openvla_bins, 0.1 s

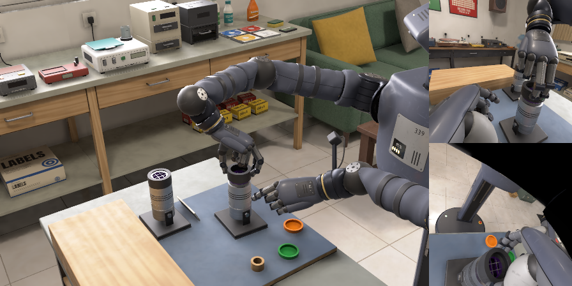R 64 67 1228, 5 88 46, 99 2 -15, 53, tips 15 12 125, 24 80 126, 6 80 125, -10 43 56, -22 42 51. L 144 129 1173, -35 33 88, 93 -3 38, 58, tips 15 3 124, 15 -97 126, 6 -44 74, -10 -41 66, -21 -39 60. Camera 814, -5 -88 -47

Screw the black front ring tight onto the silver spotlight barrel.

128 130 129 128 128 128 102 128 128 128 128 128 128 128 128 128 128 128 128 128 128 128 128 128 128 128 128 128 155 128 128 128 128 128 128 128 128 128 128 128 128 128 128 128
